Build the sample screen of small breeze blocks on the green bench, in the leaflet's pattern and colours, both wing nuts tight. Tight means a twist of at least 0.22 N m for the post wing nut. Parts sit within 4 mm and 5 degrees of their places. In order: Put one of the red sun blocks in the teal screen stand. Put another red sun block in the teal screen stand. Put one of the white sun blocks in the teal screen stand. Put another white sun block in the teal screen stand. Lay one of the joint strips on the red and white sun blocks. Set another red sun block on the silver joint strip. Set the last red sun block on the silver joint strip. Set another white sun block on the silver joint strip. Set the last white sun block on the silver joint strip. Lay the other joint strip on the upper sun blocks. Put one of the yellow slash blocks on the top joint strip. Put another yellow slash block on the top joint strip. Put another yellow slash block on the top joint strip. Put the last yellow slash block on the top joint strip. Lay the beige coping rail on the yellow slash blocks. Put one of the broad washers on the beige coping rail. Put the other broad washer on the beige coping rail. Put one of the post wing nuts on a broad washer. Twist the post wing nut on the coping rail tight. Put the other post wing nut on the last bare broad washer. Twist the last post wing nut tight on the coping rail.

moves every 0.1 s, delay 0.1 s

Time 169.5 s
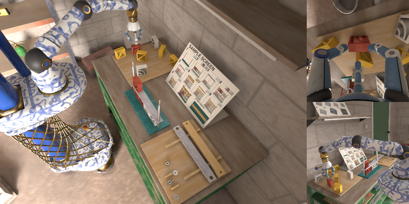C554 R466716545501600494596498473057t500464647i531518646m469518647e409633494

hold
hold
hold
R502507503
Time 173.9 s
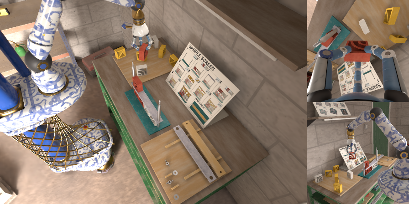C554 R484675475505600500570496571040t500473646i523514646m474515648e407587453

R513517442499473501500e514502479
R512528445499474500500
R512533447499474500500
R510534450499475500500
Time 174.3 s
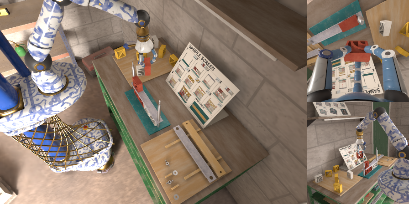C554 R490682449505600501536497593040t500473646i523514646m474515648e413588443

R504531458500480500500
R497526467500486499500
R488520476500492499500
R480516485500497500500
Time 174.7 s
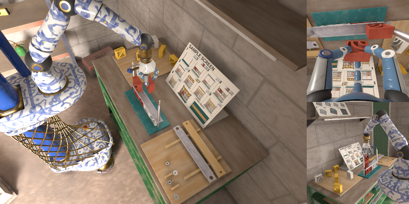C554 R493696430504600503506497600040t500473646i523514646m474515648e421591433

R480512490499499500500
R486508494
R493504497
hold
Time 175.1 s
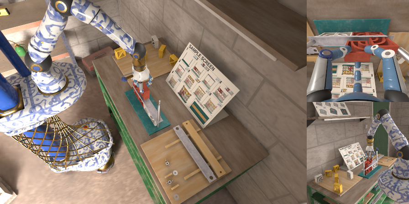C554 R485702425505600502503497600040t500473646i523514646m474515648e419590431

R499499500
hold
hold
hold
R497503503501499499500
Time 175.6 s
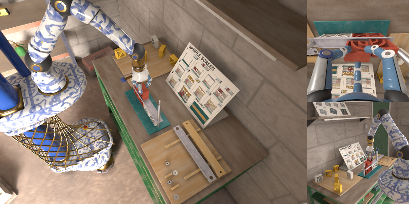C554 R485703425504600502503498600040t500473646i523514646m474515648e419590431

R494506506501498498500
R496507505501498498500
R498506503
R499506501
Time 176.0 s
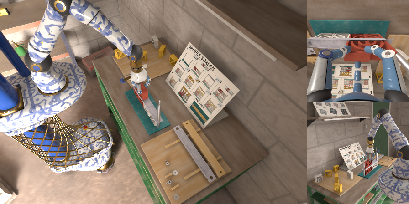C554 R483706427506600504501496600040t500473646i523514646m474515648e418589431

R499506501
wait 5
R500501500t500499500i501500500m502499499
Rt500499500i500500501m501500500
Ri501501500m499500500
Rt500499500i501501500m499500500
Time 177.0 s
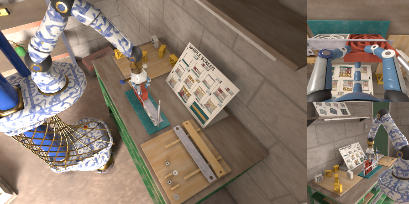C554 R483707427507600504501496600042t500472646i524514646m472515648e419590431

Rt500498500i502502500m499501500
Rt500497500i503502500m498501500
Rt500490500i508505500m493505499
Rt500489501i509506501m492505499
Rm494504499
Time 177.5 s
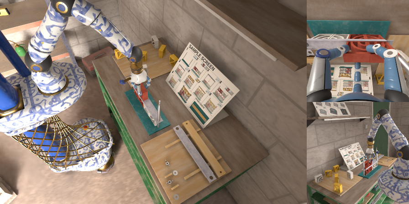C554 R483708427506600504501496600054t500465646i529517646m468518648e419590431

Rm498502499
Rt500499500i502501500
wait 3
R499489500
R496479499
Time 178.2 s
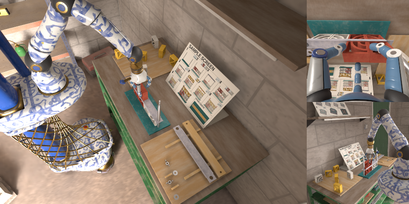C554 R483708427506600504501496600066t500459647i535521647m464521647e419590431

R484480492
R470485484
R458489476500500500500
R450491472
